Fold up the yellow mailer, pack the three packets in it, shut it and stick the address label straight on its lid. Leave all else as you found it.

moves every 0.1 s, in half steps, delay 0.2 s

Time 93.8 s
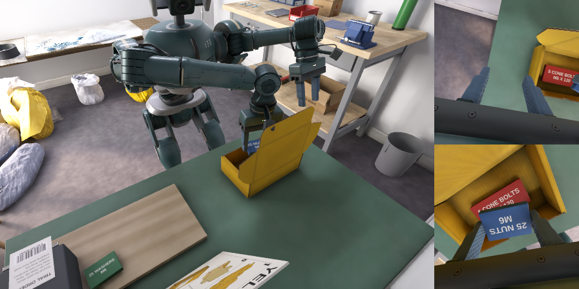C542 R529622383499600500404499472069e453558384 L571602412519594472416500445053e591572494

hold
R508534501
R515568504500498500500
R512580503
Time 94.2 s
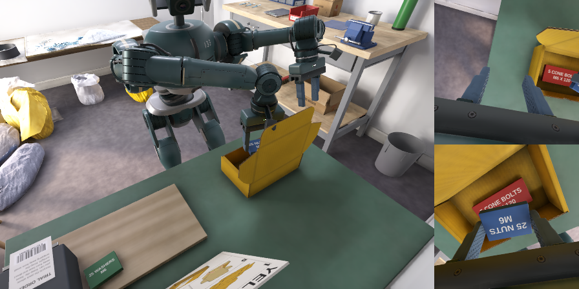C542 R529622383500600500404500472069e454558385 L571602412519594472416500445053e591572494

R506566501
R498548501
R498530501500500500513
R500514500
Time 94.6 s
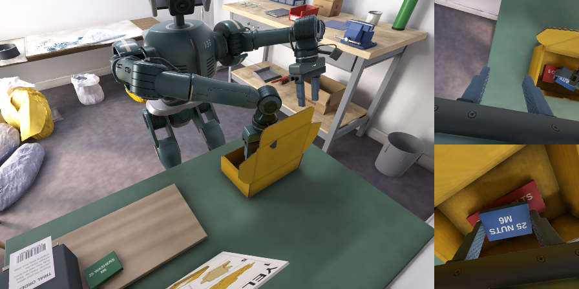C542 R531638383500600500404500471069e458566384 L571602412519594472416500445053e591572494

hold
hold
R500492500
R498454501
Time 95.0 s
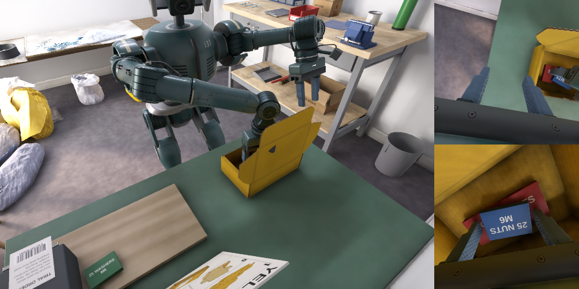C542 R531640384500600500404500471082e458568383 L571602412519594472416500445053e591572494

R493414500500502500492
R470408490500508500500e462448498
R442426476500518500500e437450489
R411456456502528499500e411462476
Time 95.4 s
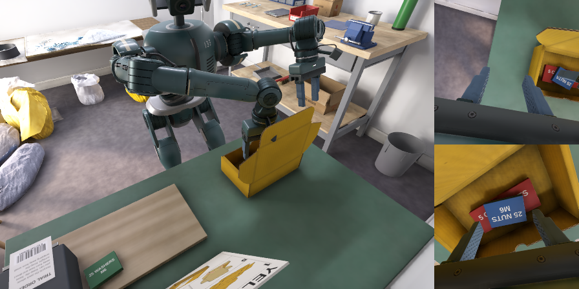C542 R529626383500600500403500474074e454560384 L571602412519594471416500445053e591572494

R388478446502534499500
R378488439500536500500
R378492439501538502500
R381494433501538502500e392498492
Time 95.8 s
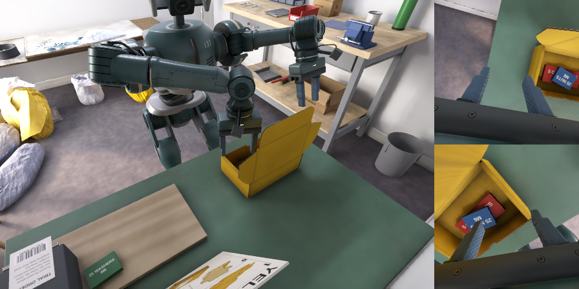C542 R510620374501600500400501494074e438555380 L571602412519594472416500445053e591572494

R387494424501538502500e403500500
R395496416500536500500e418510501
R403500405498536501500e434516501
R406502400500536503500e450518502
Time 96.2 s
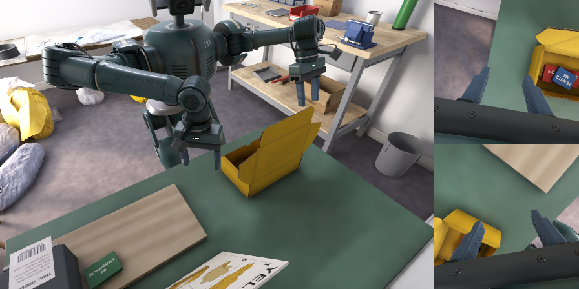C542 R482618356501600500403501525074e410555377 L571602412519594471416500445053e591572494

R408502399501536502500e461518501
R408504399500536500500e470518500
R408504399498536501500e482516499
R408504399498536501500
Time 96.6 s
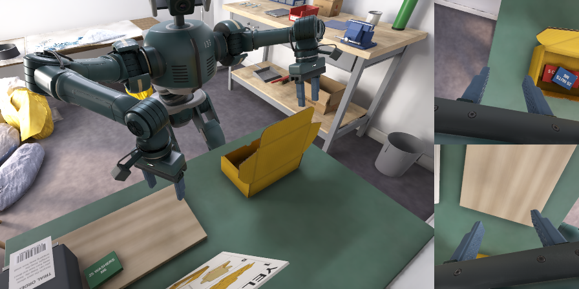C542 R465618337500600501412500547074e402558378 L571602412519594472416500445053e591572494

R410504402500534500500
R416506406500532500500
R424514417498528501500
R440536435498518501500
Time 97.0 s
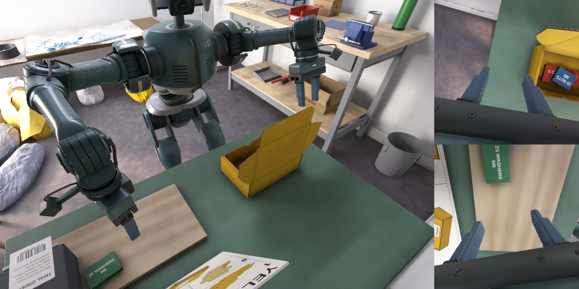C542 R443619313501600501429500571074e401564376 L571602412519594472416500445053e591572494

R458554454498508501500
R479542475
hold
R502500499
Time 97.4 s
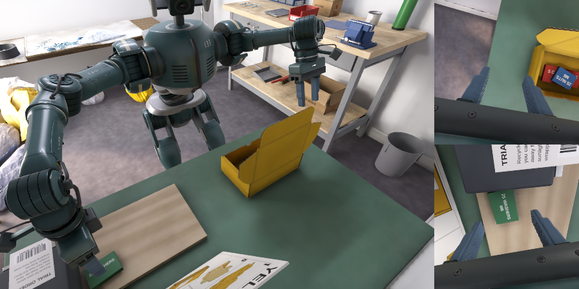C542 R433627303500600500436500577074e406570373 L571602412519594472416500445053e591572494

R502498499
hold
R502502499
R503520500
R504540499
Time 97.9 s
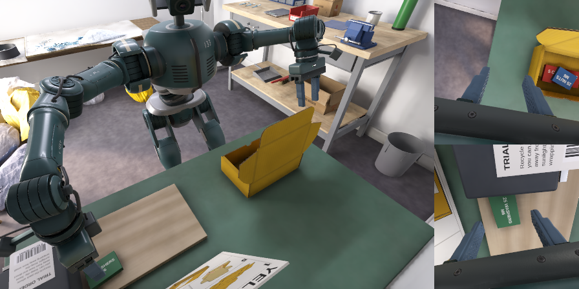C542 R433628302500600500436500577074e406571373 L571602412519594472416500445053e591572494

R505548496500502500500
R505546496500502500488
R504540499
R502530499500500500474
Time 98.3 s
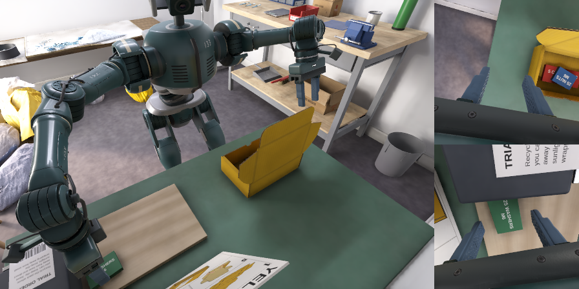C542 R434636302500600500436500577074e407575372 L571602412519594472416500445053e591572494

R500518500
hold
hold
R500496500
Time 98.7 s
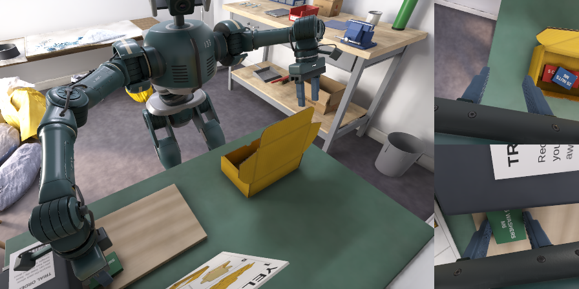C542 R434641302500600500437500577050e408577372 L571602412519594472416500445053e591572494

R504464502
R510426510500496500500
R532408533500484500500e481444514
R557416557500470500500e474438519
R578442579500462500500
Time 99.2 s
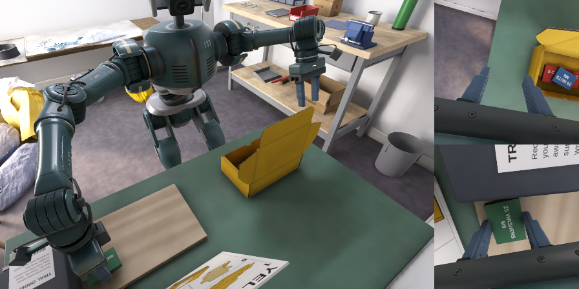C542 R435634303500600500436500577049e407573372 L571602412519594472416500445053e591572494

R589470594500458500500
R594488600502458499500
R596496600502458499500
R598500599500458500500e520480503
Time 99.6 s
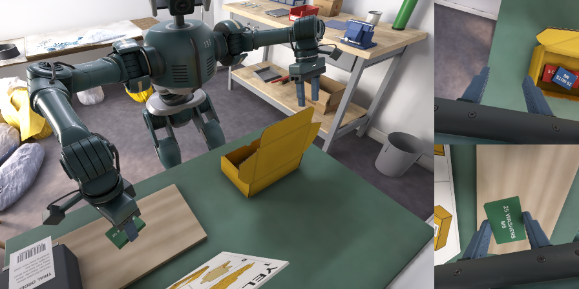C542 R450621318500600499418500557049e401563376 L571602412519594472416500445053e591572494

R599500601500458500500e536476501
R598500602503458500500e544480500
R596500600502460499500e553484498
R597500598502460499500
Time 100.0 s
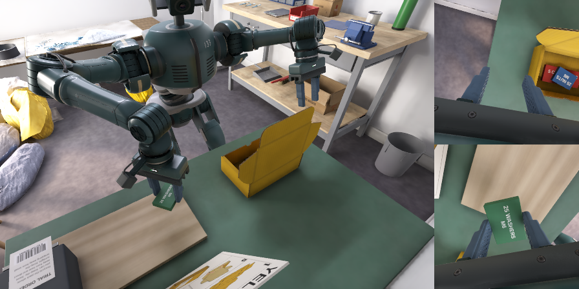C542 R471620340500600499404500529049e405559377 L571602412519594472416500445053e591572494

R599500594500462500500
R602500584500468500500
R603502573502476499500e592492510
R607502565502480499500
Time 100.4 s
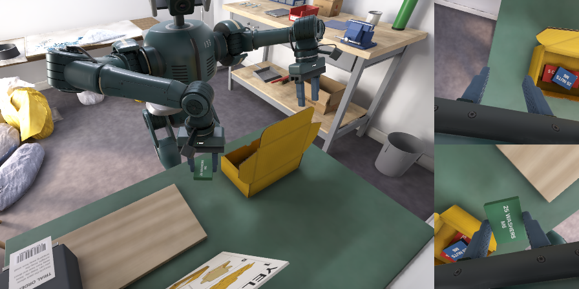C542 R492620361500600500400500500049e418556377 L571602412519594472416500445053e591572494

R608504559500482500500
R612504557500484500500
R602504551499486498500
R565502534
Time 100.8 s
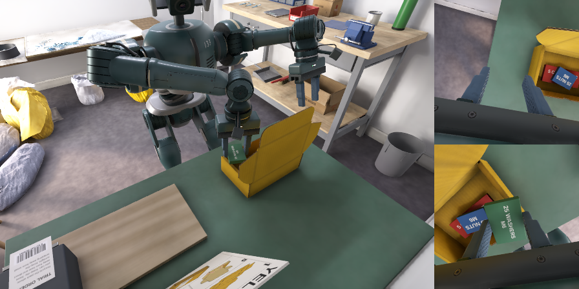C542 R517621378499600500402499482049e446556381 L571602412519594472416500445053e591572494

R523500511499496498500
R500498497
hold
hold
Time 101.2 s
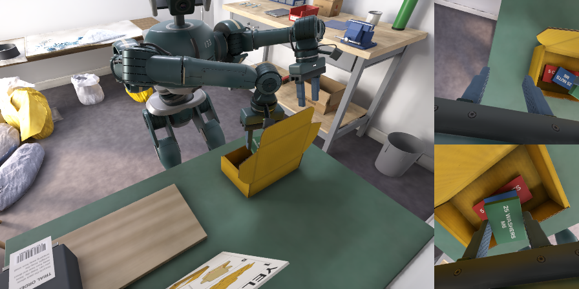C542 R529622384500600500403500476049e454558385 L571602412519594472416500445053e591572494

hold
R499500498
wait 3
R511530502e512510503
R520558503e525526504
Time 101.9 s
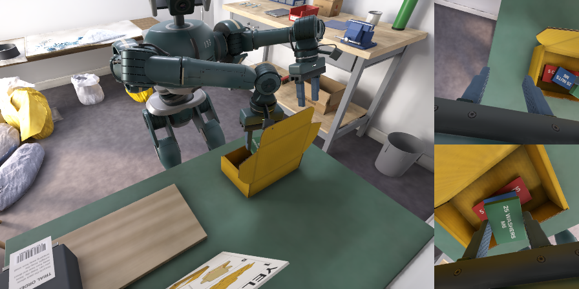C542 R529622383500600500403500476049e454558384 L571602412519594472416500445053e591572494

R515564504e520530500
R506552501e509524496
R500540500e504518495
R500528500500502500513e503514498
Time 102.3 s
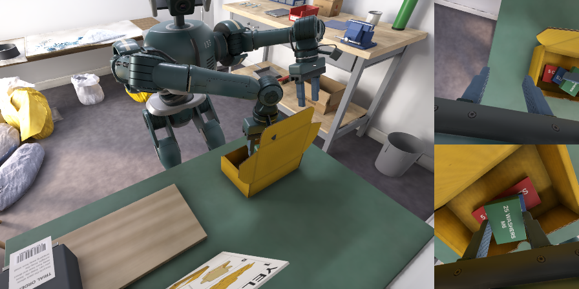C542 R531631384500600500403500476049e457562385 L571602412519594472416500445053e591572494

R500514500e502508499
hold
hold
R500492500 L496498495500504500500
